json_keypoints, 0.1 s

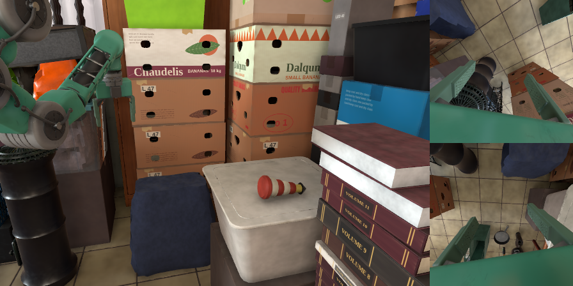R 389 -260 886, 13 7 -99, 55 -84 1, 104. L 327 58 855, 0 -9 -100, -89 46 -4, 104. Base. Camera -527 -631 1119, 95 3 -32, 3 -100 0
{"right": {"points": [373.7, -268.8, 1005.1, 355.4, -208.6, 885.6, 423.1, -312.4, 887.2]}, "left": {"points": [327.8, 69.3, 974.4, 272.3, 86.8, 852.5, 382.1, 29.3, 857.4]}, "base": [0.0, 0.0, 0.000]}

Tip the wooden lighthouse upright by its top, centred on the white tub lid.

{"right": {"points": [373.7, -268.7, 980.1, 355.4, -208.6, 860.6, 423.1, -312.4, 862.2]}, "left": {"points": [327.8, 69.3, 949.4, 272.3, 86.8, 827.5, 382.1, 29.3, 832.4]}, "base": [0.0, 0.1, 0.000]}
